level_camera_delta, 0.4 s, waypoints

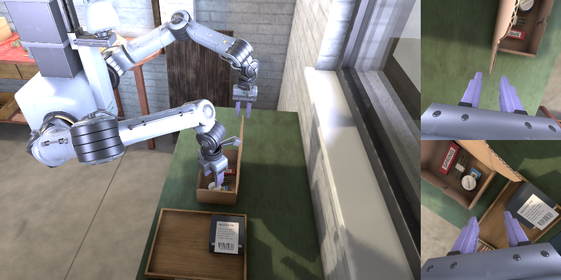R 8 775 677, 4 99 10, 65 6 -76, 48. L 133 765 1019, -4 99 -14, -99 -3 11, 33. Base. Camera 1000, 0 67 74, 100 0 0

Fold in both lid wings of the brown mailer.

R569487493502424495492 L500500500 B500500500
